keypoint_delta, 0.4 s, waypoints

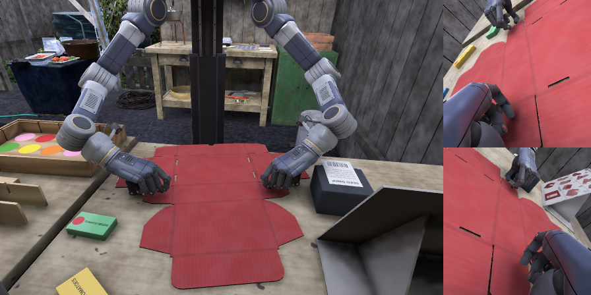R -172 439 519, 25 97 -4, 96 -25 -15, 28, tips 16 16 107, 16 75 107, 6 43 74, -10 40 66, -21 39 60. L 166 444 557, -12 99 -5, 93 13 35, 28, tips 15 -16 108, 16 -75 108, 6 -44 74, -10 -40 66, -22 -39 60. Base. Camera 445, 1 49 87, 100 -2 0

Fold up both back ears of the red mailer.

R513466503506498499497499500t502504499i500500500m500500500r500500500l500500500 L488466501494500497503500500t502496497i500500500m501500500r500500500l500500500
